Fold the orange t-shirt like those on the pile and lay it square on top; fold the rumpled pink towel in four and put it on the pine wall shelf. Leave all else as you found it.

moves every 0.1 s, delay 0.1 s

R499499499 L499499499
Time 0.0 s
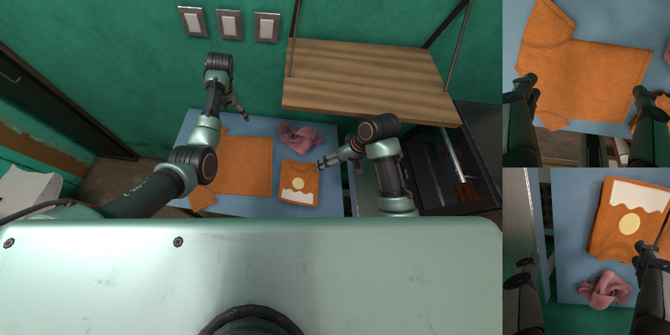C564 R587649325500600500400500498126t500425646i512574647m488574647e602617252 L480643378500600500600500502126t500575645i512426647m488426647e468597300 E500565

R499501499 L499501499
R499508499e499509501 L499508499e499508501
R499516498e499518501 L499517498e499517501
R499522499e498523500 L499523498e499521501
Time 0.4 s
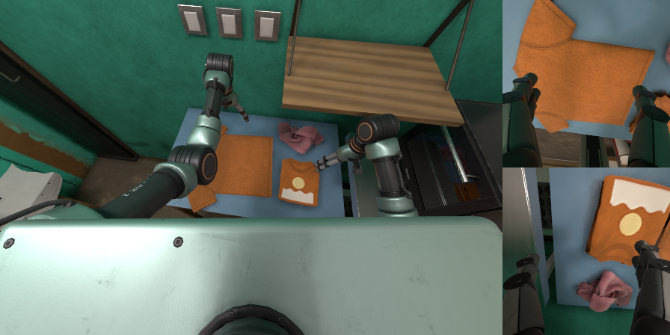C564 R587649326500600500400500498126t500425646i512574647m488574647e602616252 L480643378500600500600500502126t500575645i512426647m488426647e468595300 E500565

R500524499e497522500 L499524499e499520501
R500522499e498521500 L499522499e499520501
R499519499e499521501 L499519499e499519501
R499518499e499521502 L499518499e499519501
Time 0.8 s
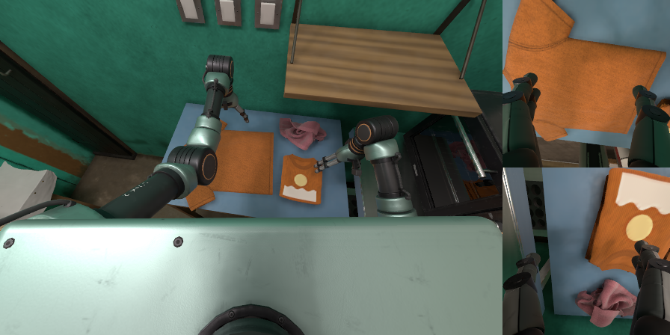C564 R587650325500600500400500498126t500425646i512574647m488574647e602616251 L480645378500600500600500502126t500575645i512426647m488426647e468596300 E500565

R499517499e499521502 L499517499e500519501
R499511499e501518504 L499512499e500518502
R499504499
hold
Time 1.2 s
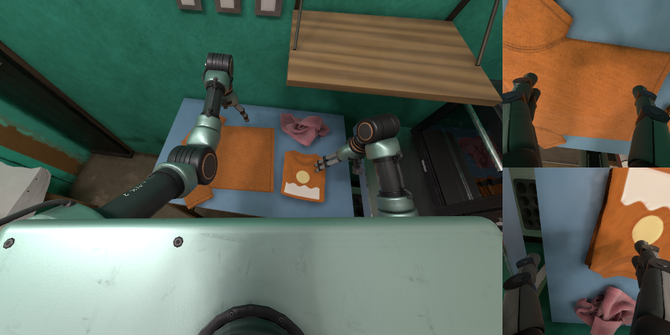C564 R586648325500600500400500498126t500425646i512574647m488574647e602616252 L480643378500600500600500502126t500575645i512426647m488426647e468596300 E500565

hold
hold
hold
R497500502500503500500t500505500i500495500m500495500 L498501499500503500500t500495500i500505500m500505500
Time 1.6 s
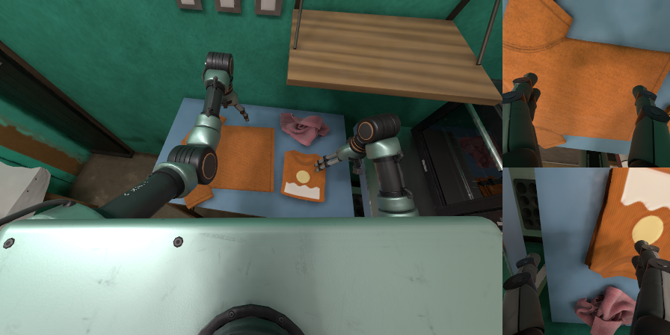C564 R586648325500600500400500498126t500425646i512574647m488574647e602617252 L480643378500600500600500502126t500575645i512426647m488426647e468596301 E500565

R495501504501506500500t500512500i500488500m500488500 L496501499500506500500t500488500i500512500m500512500
R495500502501505500500 L495501500500508500500t500488500i500512500m500512500
R497499500t500510499i500490499m500490499 L495500500500508500500t500490500i500511500m500511500
Rt500507499i500490499m500490499 Lt500493500i500511500m500511500
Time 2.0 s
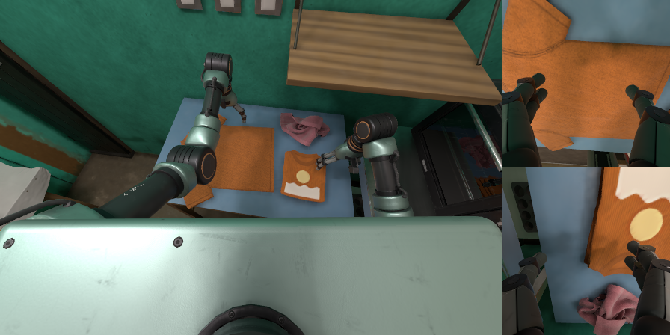C564 R585649327499600500400499504109t500436646i512562647m488562647e600618253 L479643378500600499600500493109t500564646i512438647m488438647e467597300 E500565

Rt500506500i500489500m500489500 Lt500494500i500511500m500511500
Rt500506500i500488500m500488500 Lt500494500i500511500m500511500
R499499500t500506500i500487500m500487500 Lt500494500i500511500m500511500
Rt500507500i500488500m500488500 Lt500493500i500511500m500511500
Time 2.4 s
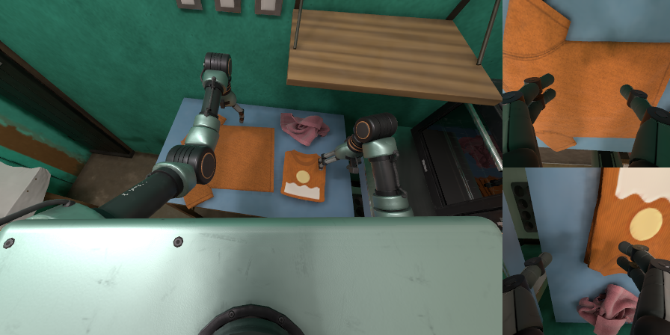C564 R585649327499600501400499504090t500444646i512550647m488550647e600618253 L478643378500600499600500490089t500556646i512450647m488450647e467597301 E500565

Rt500508500i500488500m500488500 Lt500492500i500511500m500511500
Rt500509500i500488500m500488500 Lt500492500i500512500m500512500
R499498498t500509500i500488500m500488500 L499499498t500491500i500512500m500512500
R499498497t500509500i500495500m500495500 Lt500491500i500511500m500511500
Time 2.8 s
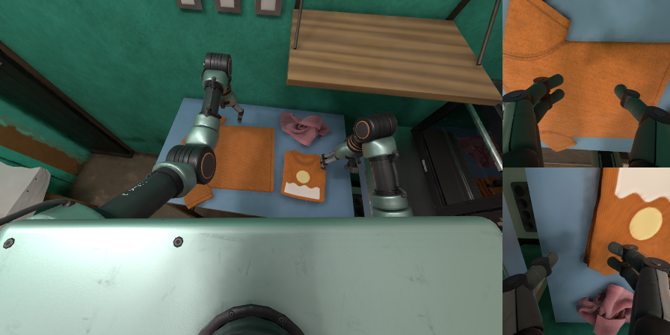C564 R585649327500600501400499504066t500453645i512536647m488536647e599618253 L478643378500600499600500491068t500548646i512463647m488463647e467596301 E500565

Rt500509500i500495500m500495500 L499499498t500491500i500505500m500505500
Rt500512500i500497500m500497500 Lt500490500i500504500m500504500
Rt500508500i500499500m500499500 Lt500489500
Rt500506499i500494499m500494499 Lt500495499i500506499m500506499
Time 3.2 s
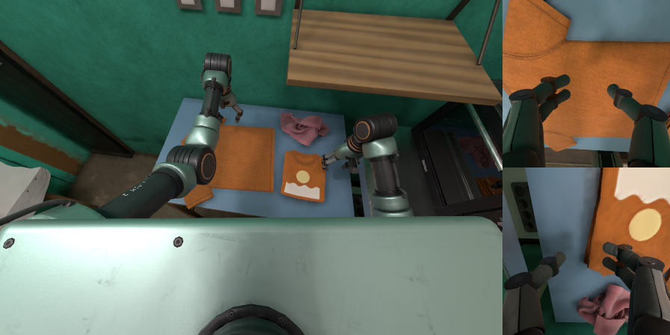C564 R585649326500600501400500504049t500464646i512530647m488530647e600618253 L478643378500600499600500491049t500537646i512470647m488470647e467597300 E500565

Rt500503500i500499500m500499500 Lt500497500i500501500m500501500
Rt500506499i500495499m500495499 Lt500497500 B503503499
Rt500515497i500490498m500490498 Lt500497500i500498500m500498500 B512510495
Rt500502500i500499500m500499500 B524520490
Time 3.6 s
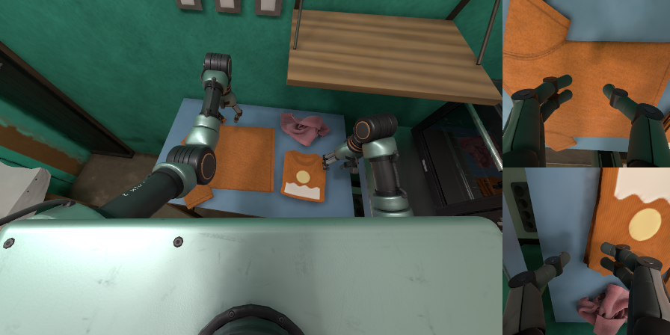C564 R585649327499600501400499504040t500470645i512527646m488527646e599618253 L478643379499600500600501491042t500531646i512472647m488472647e466597301 E500565

Rt500498501i500503501m500503501 L496501503500500499500 B534528487
L495502503 B541534485
L496502502 B541534484
B537531485
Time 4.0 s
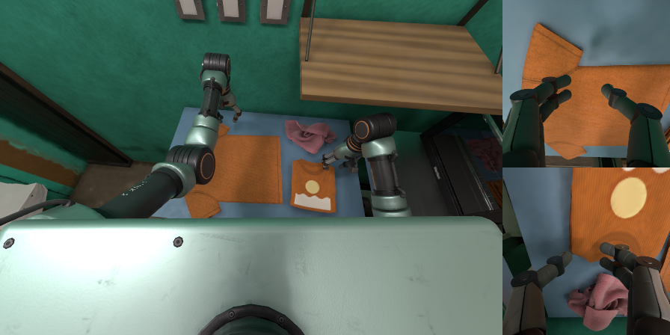C564 R585649327500600500400500504039t500471645i512527647m488527647e601618251 L478644378500600500600500490041t500530646i512472647m488472647e468597298 E500565

Ri500501500m500501500 B529524488
B517514493
hold
hold
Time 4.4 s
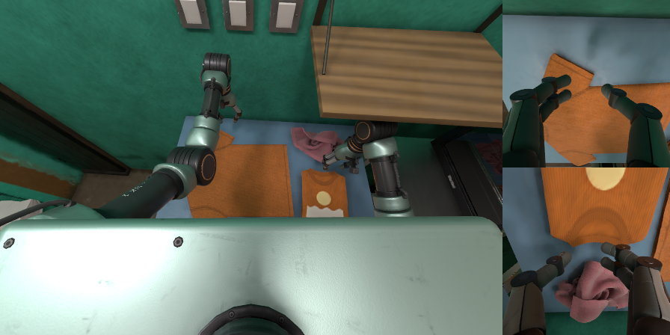C565 R585649325500600500400500504040t500471645i512528647m488528647e602618251 L479644377500600499600499490041t500530646i512471647m488471647e468597298 E500565

hold
hold
hold
hold
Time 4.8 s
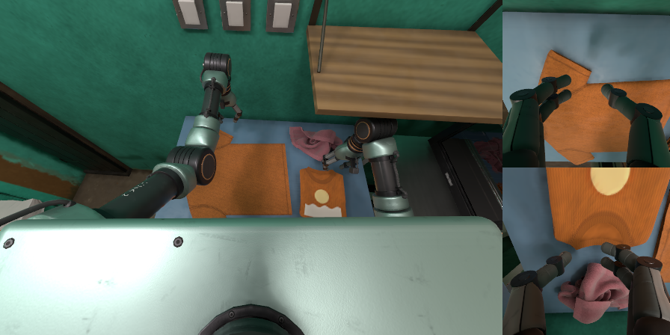C564 R585649327499600501400499504041t500471645i512528647m488528647e599618254 L478643378500600500600500490041t500530646i512471647m488471647e466597301 E500565

hold
hold
hold
hold
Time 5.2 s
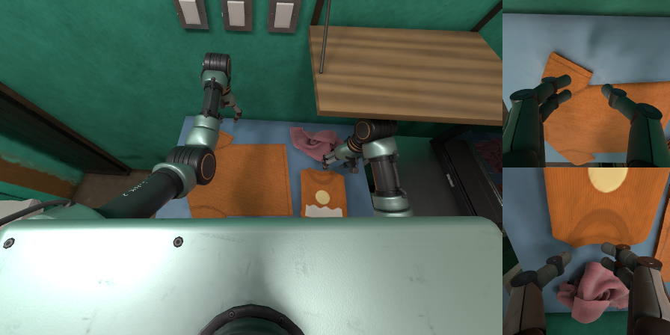C564 R585649326500600501400500504041t500471645i512528647m488528647e600618253 L478643378500600500600500490041t500530646i512471647m488471647e467597300 E500565

R496499502501503501500 L498500499500503500500
R493499505501506501500 L496500499500506500500
R492499506501507502500 L495500499500507500500
R491500506502508502500 L495500499500507500500
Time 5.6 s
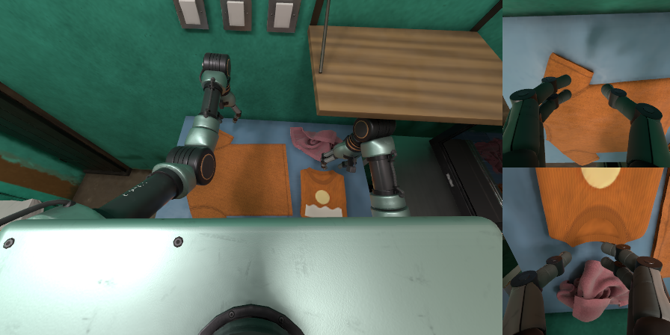C564 R583649328498600501401498510041t500471645i512528647m488528647e598619254 L478643378500600500599500485041t500530646i512471647m488471647e466597300 E500565

R491500506503508502500 L496500498500508500500
R491500506502509502500 L496500498500509500500
R489500508502510502500 L495501498500510500500
R488500509503511503500 L494502499500511500500
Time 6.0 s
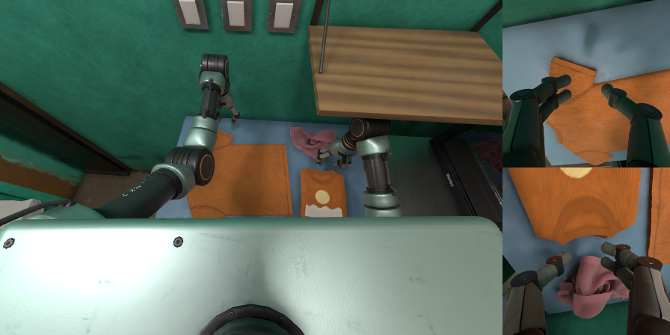C564 R579649331495600505403494523041t500471645i512528647m488528647e594620255 L476644378500600500596500472041t500530646i512471647m488471647e466598300 E500565

R486501510503512503500 L493502499500512500500
R486501510503513503500 L493502499500512500500
R484501511504514504500 L494503498501513500500
R483501511504515504500 L494504498501515500500
